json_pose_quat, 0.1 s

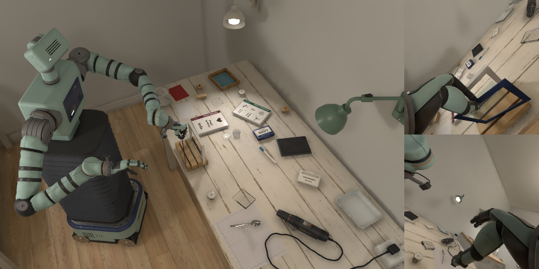R 460 -297 272, 76 13 -64, 65 -6 76, 73, tips 13 -3 104, 18 82 105, 3 82 106. L 589 -19 178, 3 1 -100, -87 -50 -3, 0, tips 11 -33 105, 14 -43 105, 5 -37 58. Base. Camera 896 -1152 1462, -12 66 -74, 99 12 -6
{"right": {"position": [0.460, -0.297, 0.272], "rotation": [0.245, 0.639, 0.641, 0.346], "gripper": 0.073, "thumb": [0.013, -0.003, 0.104], "index": [0.018, 0.082, 0.105], "middle": [0.003, 0.082, 0.106]}, "left": {"position": [0.589, -0.019, 0.178], "rotation": [0.013, -0.866, 0.501, -0.009], "gripper": 0.000, "thumb": [0.011, -0.033, 0.105], "index": [0.014, -0.043, 0.105], "middle": [0.005, -0.037, 0.058]}, "base": [0.000, 0.000, 0.000]}

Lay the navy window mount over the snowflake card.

{"right": {"thumb": [0.012, -0.003, 0.105]}, "left": {"position": [0.590, -0.019, 0.190], "rotation": [0.012, -0.866, 0.500, -0.009], "gripper": 0.001, "thumb": [0.015, -0.037, 0.103], "index": [0.014, -0.041, 0.105], "middle": [0.005, -0.036, 0.057]}}
